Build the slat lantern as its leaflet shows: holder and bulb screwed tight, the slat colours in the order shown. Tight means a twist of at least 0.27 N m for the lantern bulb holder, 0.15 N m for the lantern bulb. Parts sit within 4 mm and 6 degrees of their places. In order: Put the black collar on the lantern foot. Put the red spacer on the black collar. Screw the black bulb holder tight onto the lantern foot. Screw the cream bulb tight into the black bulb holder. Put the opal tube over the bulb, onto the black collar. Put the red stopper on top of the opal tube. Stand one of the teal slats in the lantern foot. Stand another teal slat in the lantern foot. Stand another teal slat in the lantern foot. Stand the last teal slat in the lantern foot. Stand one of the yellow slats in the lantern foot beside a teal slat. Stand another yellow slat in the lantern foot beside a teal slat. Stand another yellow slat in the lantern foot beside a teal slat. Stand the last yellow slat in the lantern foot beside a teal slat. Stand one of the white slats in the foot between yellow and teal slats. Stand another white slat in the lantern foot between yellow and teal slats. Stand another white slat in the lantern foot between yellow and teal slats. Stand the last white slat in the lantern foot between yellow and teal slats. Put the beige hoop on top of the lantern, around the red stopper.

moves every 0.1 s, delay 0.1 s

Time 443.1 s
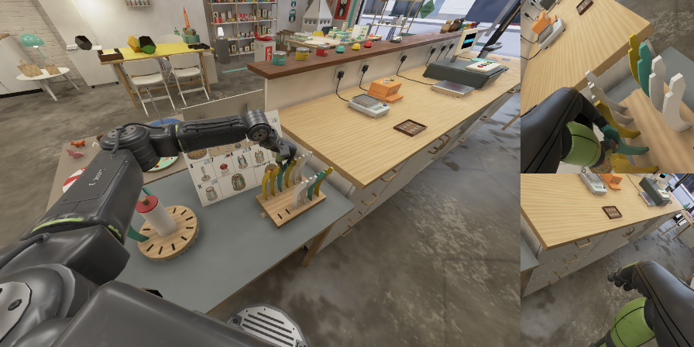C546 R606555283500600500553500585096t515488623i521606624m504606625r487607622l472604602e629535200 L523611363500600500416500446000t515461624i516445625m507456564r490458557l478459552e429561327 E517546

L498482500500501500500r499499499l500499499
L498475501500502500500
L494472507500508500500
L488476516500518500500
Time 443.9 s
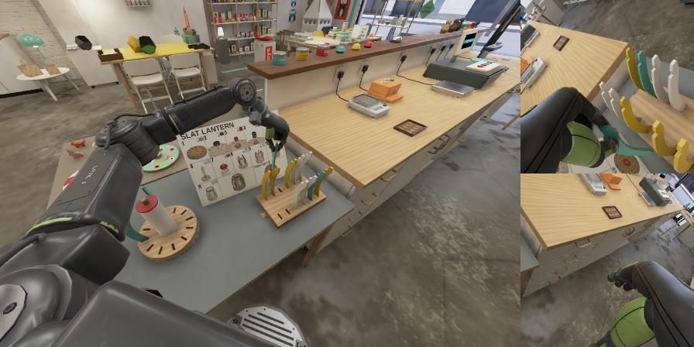C546 R606555283500600500553500585096t515488623i521606624m504606625r487607622l472604602e629535200 L513595372500600499401500487000t515461624i516445625m507455563r490458556l478458551e429557327 E517546

L456490490501536500500e491496498
L453494479500533500500
L452496472500529501500
L452499469500524501500
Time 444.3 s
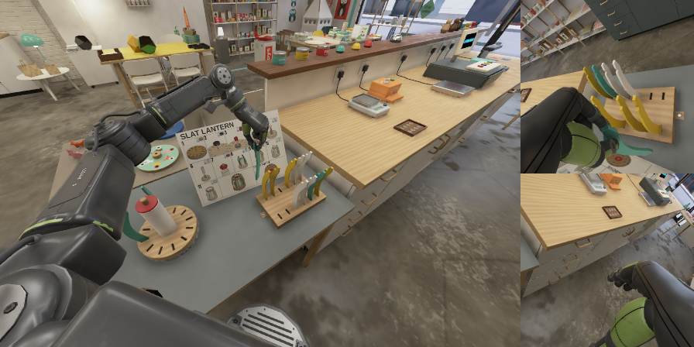C546 R606555283500600500553500585096t515488623i521606624m504606625r487607622l472604602e629535200 L492592365501600500409500542000t515461624i516445625m507455563r490458556l478458551e422558325 E517546

L452501467500521501500
L452503466500519501500
L452503466500517501500e465501480
L452504467499516501500e466499478
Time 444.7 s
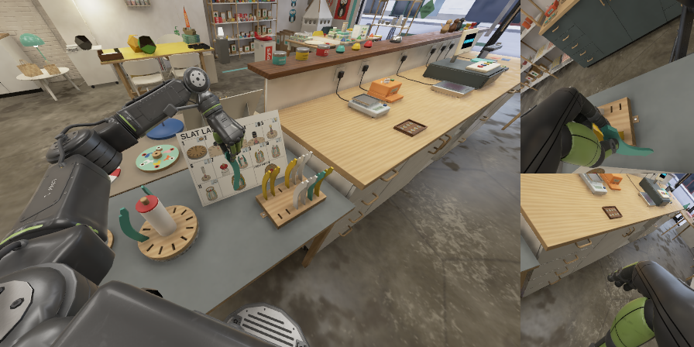C546 R606555283500600500553500585096t515488623i521606624m504606625r487607622l472604602e629535200 L475592353501600501423500564000t515461624i516445625m507455563r490458556l478458551e410559319 E517546

L452505468499516501500
L452506470500515501500t503488496
L456505474500514501500
L466504480500511501500
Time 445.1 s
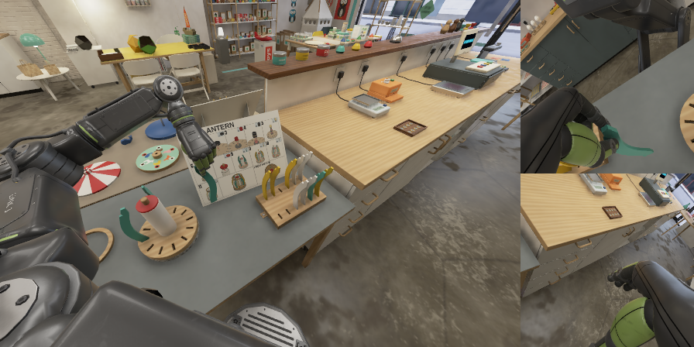C546 R606555283500600500553500585096t515488623i521606624m504606625r487607622l472604602e629535200 L454594341501600501440500580000t515461624i516445625m507455563r490458556l478458551e396559309 E517546

L478502487499507502500
L489501494
L497500498500501501500
L500500499
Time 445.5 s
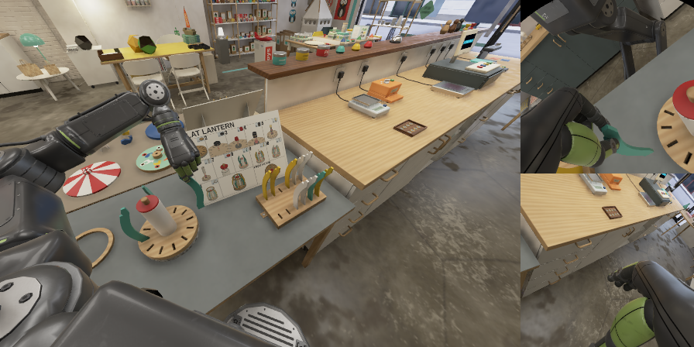C546 R606555283500600500553500585096t515488623i521606624m504606625r487607622l472604602e629535200 L446595337500600500447500585000t515461624i516445625m507455563r490458556l478458551e390559303 E517546

hold
hold
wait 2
L501499499
hold
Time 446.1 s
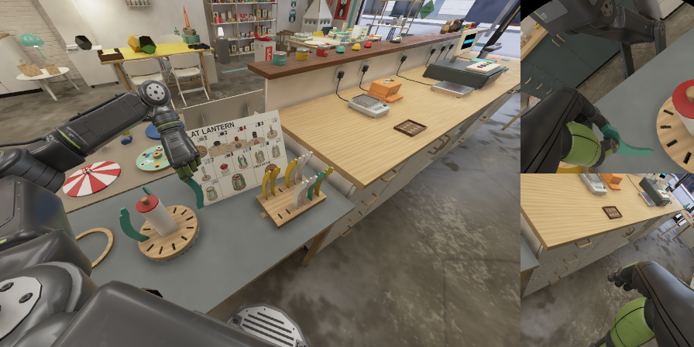C546 R606555283500600500553500585096t515488623i521606624m504606625r487607622l472604602e629535200 L446595336500600500447500585000t515461624i516445625m507455563r490458556l478458551e390559303 E517546

hold
hold
L495500495502499498500
L490501491505498497500
L483502487508497495500
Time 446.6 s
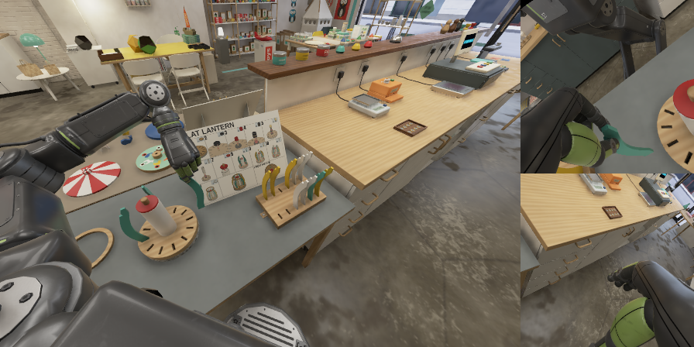C546 R606555283500600500553500585096t515488623i521606624m504606625r487607622l472604602e629535200 L446596336501600501447499585000t515461624i516445625m507455563r490458556l478458551e389559302 E517546

L478503483510497494500
L479506481508498494500
L483507483505498496500
L490507488503499498500
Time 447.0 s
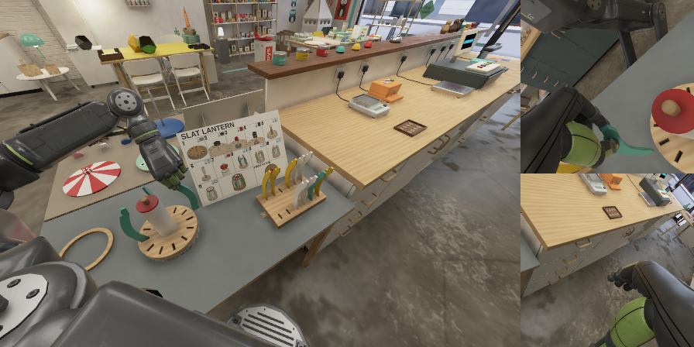C546 R606555283500600500553500585096t515488623i521606624m504606625r487607622l472604602e629535200 L438597330508599514443493582000t515461624i516445625m507455563r490458556l478458551e379556288 E517546

L496505493
L499502497
hold
hold
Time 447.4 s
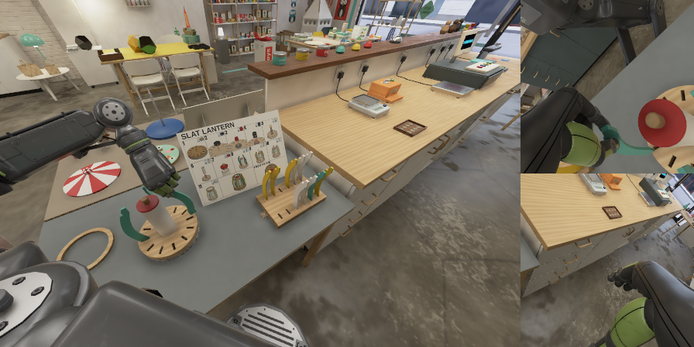C546 R606555283500600500553500585096t515488623i521606624m504606625r487607622l472604602e629535200 L435600327510598517443492581000t515461624i516445625m507455563r490458556l478458551e376555282 E517546

L500499499
hold
L500500501
L499501502
L499502503
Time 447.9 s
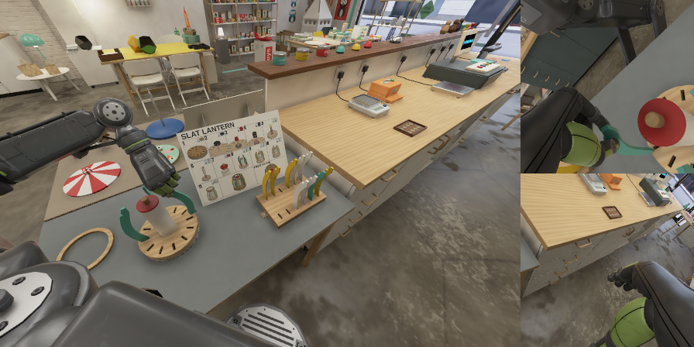C546 R606555283500600500553500585096t515488623i521606624m504606625r487607622l472604602e629535200 L435600327510598517443492581000t515461624i516445625m507455563r490458556l478458551e376555282 E517546

L499502503
L499502503
L499502502
L499502501
